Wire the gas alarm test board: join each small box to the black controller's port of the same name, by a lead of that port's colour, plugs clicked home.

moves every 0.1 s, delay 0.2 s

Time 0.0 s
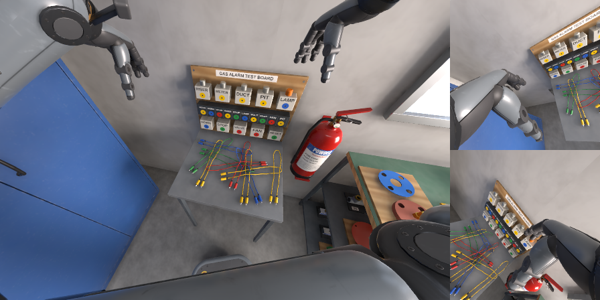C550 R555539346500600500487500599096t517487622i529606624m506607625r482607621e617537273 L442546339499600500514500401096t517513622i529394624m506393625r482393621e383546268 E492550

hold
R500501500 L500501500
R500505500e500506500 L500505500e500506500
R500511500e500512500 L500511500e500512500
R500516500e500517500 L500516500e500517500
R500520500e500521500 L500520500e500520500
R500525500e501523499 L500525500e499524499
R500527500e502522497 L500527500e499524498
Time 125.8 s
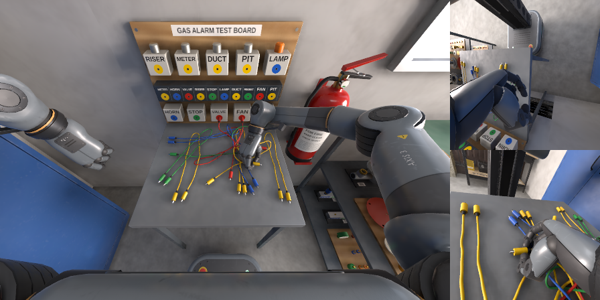C550 R529632336520596482429502429004t519531606i525558608m506544573r487540565e583554303 L408584315470572563437436543006t517470607i525438609m506456575r487460567e378527219 E500550

hold
hold
R500501499
R500494499t498499502i500501501m500500501r500500501
R499485500t499498501i500504500
R500479500i501505500m500500501r500500502e502484500
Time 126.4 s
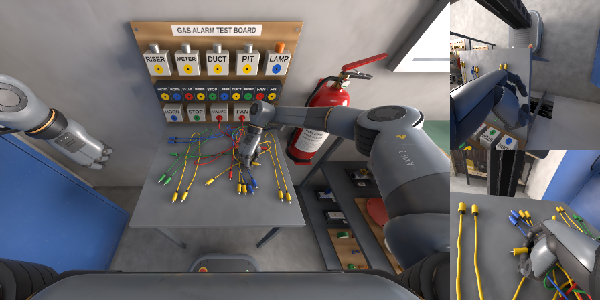C550 R529631336520596482429502429004t518530607i525559609m506544573r487541565e583554302 L408584315470572563437436543006t517470607i525438609m506456575r487460567e378527219 E500550

R500485499m500500501r500500501e501488501
R500495499e501498500
hold
hold
hold
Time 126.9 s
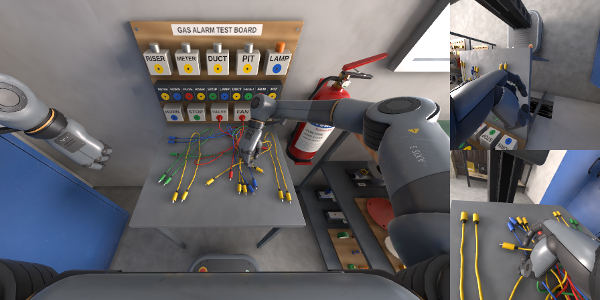C550 R529625336520596482429501429008t517529607i525564609m506543575r487540567e584550302 L408584315470572563437436543006t517470607i525438609m506456575r487460567e378527219 E500550

hold
R501503495502505503500t500501500i500499500
R502506491504510507500t501505499i500496498m500500498r500500499
R503506488505511509500t500502499i500498499m500501500r500499500
R503506488505510509500t500504498i499496498m500500498r500500498
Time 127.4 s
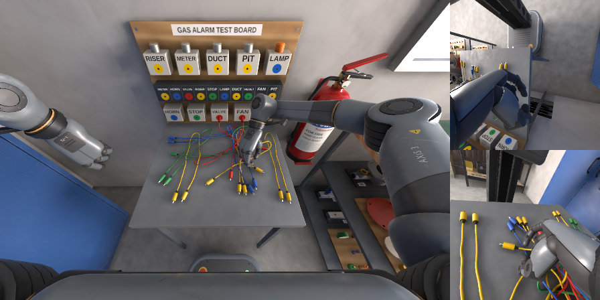C550 R529626334516597483426500433008t517529607i525564609m506543575r487540567e590550299 L408584315470572563437436544006t517470607i525438609m506456575r487460567e378527219 E500550

R502508492503507506500t500506498i499494498m500500497r500500497
R502511497
R501511500t499497502i500503502m500500502r500500502
R500509500
R501505499t500494502i501506502
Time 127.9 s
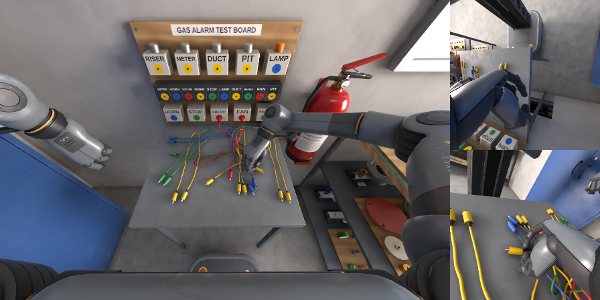C550 R530631330504599487418496443000t518536605i525556606m506544571r487540564e597552294 L408584315470572563437436543006t517470607i525438609m506456575r487460567e378527219 E500550

R501504499i500503501
Rt500495503i500502501
hold
Rt499494503
Rt499494503
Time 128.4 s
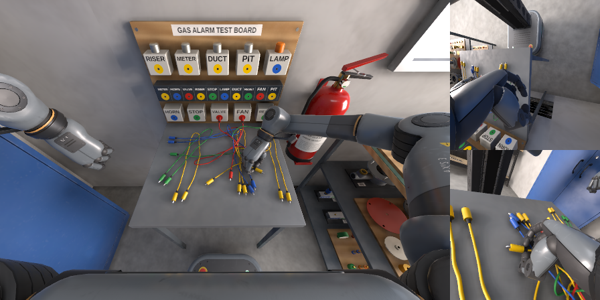C550 R530632331504599487418496442003t518533606i525562609m506544575r487540567e597552294 L408584315470572563437436543006t517470607i525438609m506456575r487460567e378527219 E500550

Rt499494504
Rt499494504i500502501
Rt499494504
R502504500t499493504
R501503499
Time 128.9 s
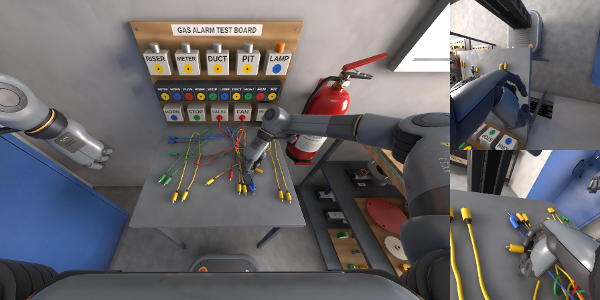C550 R529631331504599488418496442005t518532607i525563609m506544575r487540567e597552295 L408584315470572563437436543006t517470607i525438609m506456575r487460567e378527219 E500550

R501503499t499499502i499496500
R501505499t500502501i500494500
R501507499t500502500
Rt500503500i500494499
R501505499i500494500
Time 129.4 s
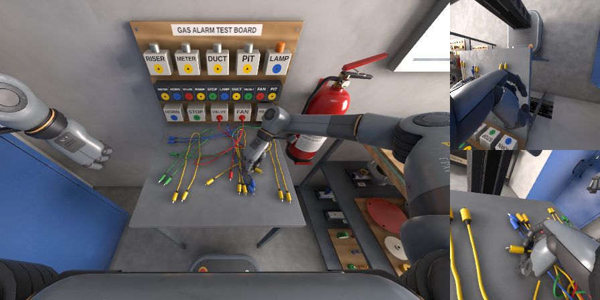C550 R529631330504599488418496443004t517531607i525560610m506544575r487540567e597552294 L408584315470572563437436543006t517470607i525438609m506456575r487460567e378527219 E500550

R501501499
R502495499t500498501i500499500
R502485499t501505498i500494496m500500499r500500499
R501477499t501511496i499489493m500500497r500500497
R501475498t501512495i499489493
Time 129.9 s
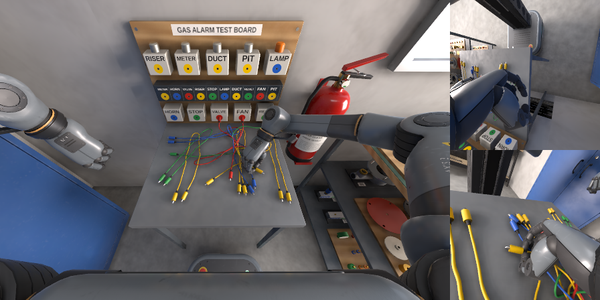C550 R530630330504599487418496442000t517533607i525554609m506544575r487540567e598551293 L408584315470572563437436544006t517470607i525438609m506456575r487460567e378527219 E500550

R502479498t499498502i500503503m500500499r500500499
R502488500t500501503i500499502m500500503r500500502
Rt500502502i500501502m500500503r500500503
R500500500t500504501
Rt501502499i500499499r500500501
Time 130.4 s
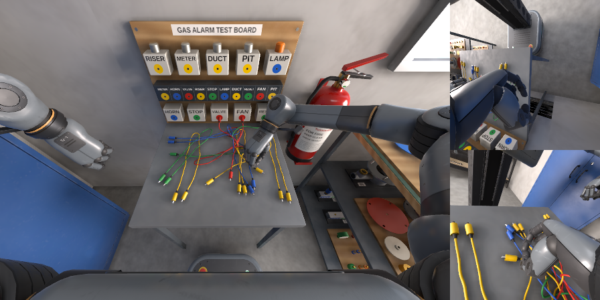C550 R530620329504599487418496442000t517537608i524550609m506544574r487540565e600547292 L408584315470572563437436543006t517470607i525438609m506456575r487460567e378527219 E500550

R500500500t501502499i500497499m500500498r500500498
R500504501498500497500t501500499i500499499r500500498
R498509502496500494500t500496499i500505500m500500499r500500499
R497511503495500492500t500492500i501511500m500500501r500500501
R498512503495499491500t500492501i501511500m500500502
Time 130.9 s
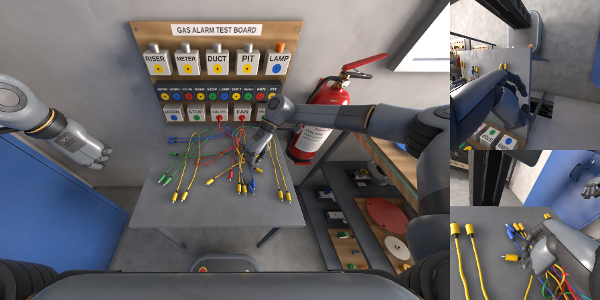C550 R530622330508598484418498443000t517538608i524551609m506544573r487540565e597547294 L408584315470572563437436543006t517470607i525438609m506456575r487460567e378527219 E500550

R499511502496499494500t500494500
R500510500r500500501
R501509499
R501509499
R501509499
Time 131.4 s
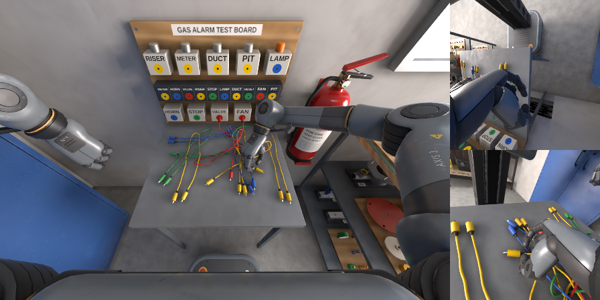C550 R530627330517596479419501442006t517530607i525562609m506544575r487540567e592550298 L408584315470572563437436543006t517470607i525438609m506456575r487460567e378527219 E500550

R501510499
R501509500
R500507500
R500505500
Rt499500501
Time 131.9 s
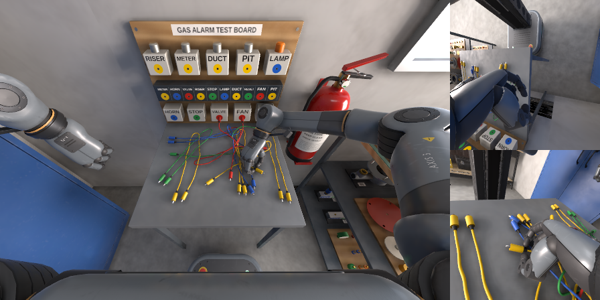C550 R530632330517596479419501442006t518530606i525562609m506544575r487540567e591552298 L408584315470572563437436543006t517470607i525438609m506456575r487460567e378527219 E500550

Rt499500502
Ri500500501
hold
Rt499503501i500496500
Rt499504501i499495500
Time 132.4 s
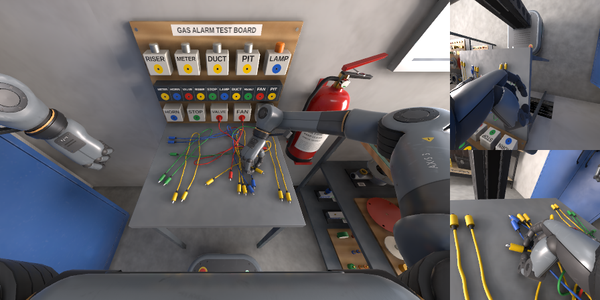C550 R530631330517596479419502442006t518530607i525562609m506544575r487540567e591552298 L408584315470572563437436543006t517470607i525438609m506456575r487460567e378527219 E500550

hold
Ri499495500
Rt499502501i499495500
Ri499495500
Rt499503501i499495500
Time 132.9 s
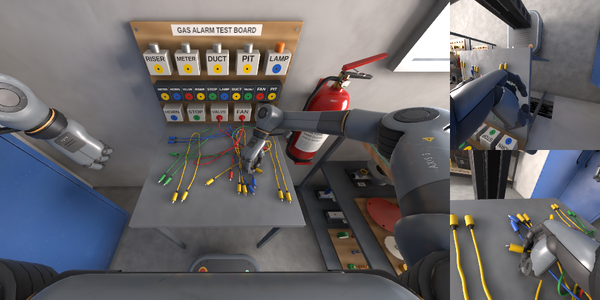C550 R530631330517596479419502442000t518534607i525556609m506544575r487540567e591552298 L408584315470572563437436543006t517470607i525438609m506456575r487460567e378527219 E500550

Ri500500499
Rt499500501i500501500
Rt500503499i499495497m500500499r500500499
Rt501508496i499489494m500500497r500500497
Rt502513494i499484491
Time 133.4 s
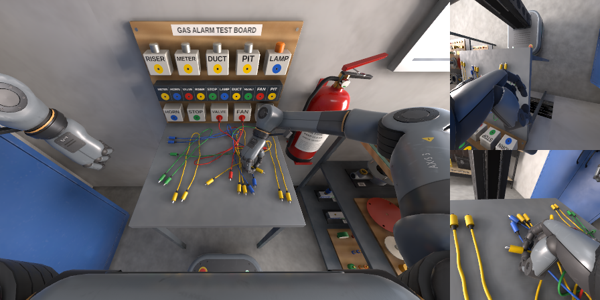C550 R530631330517596479419501442000t518535606i525555609m506544575r487540567e591552298 L408584315470572563437436543006t517470607i525438609m506456575r487460567e378527219 E500550

Ri499486491m500500497r500500497
Rm500500497r500500497
Rt503512495m500500497r500500497
Rm500500497r500500497
R502501500m500500497r500500497
